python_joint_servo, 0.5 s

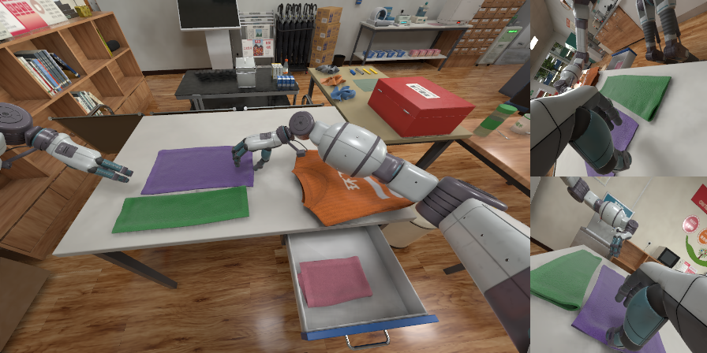R joints 83 39 -60 95 107 -51 -53, 721 13 860, 3 41 -91, 6 91 41, 52, tips 21 22 153, 29 94 154, 6 94 155. L joints 81 69 -51 84 122 -85 -114, 685 466 890, 30 -21 -93, 43 90 -7, 52, tips 21 -22 153, 30 -95 155, 6 -94 154. Torso joints 401. Base. Head -6 49. Camera 225 -8 1349, 66 -6 -75, -10 -100 0
right.servo_j([1.454, 0.675, -1.053, 1.654, 1.874, -0.895, -0.925])
right.gripper.move(0.052)
right.move_thumb(0.021, 0.022, 0.153)
right.move_index(0.029, 0.094, 0.154)
right.move_middle(0.006, 0.094, 0.155)
left.servo_j([1.419, 1.209, -0.887, 1.459, 2.131, -1.483, -1.991])
left.gripper.move(0.052)
left.move_thumb(0.021, -0.022, 0.153)
left.move_index(0.030, -0.095, 0.155)
left.move_middle(0.006, -0.094, 0.154)
torso.move(0.401)
base.move(0.000, 0.000, 0.000)
head.move(-0.098, 0.851)

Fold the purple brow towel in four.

right.servo_j([1.493, 0.718, -1.080, 1.726, 1.767, -0.838, -0.737])
right.move_thumb(0.021, 0.021, 0.153)
left.servo_j([1.470, 1.190, -0.902, 1.452, 2.088, -1.432, -1.587])
left.gripper.move(0.053)
left.move_index(0.030, -0.094, 0.155)
left.move_middle(0.005, -0.094, 0.155)
head.move(-0.099, 0.852)
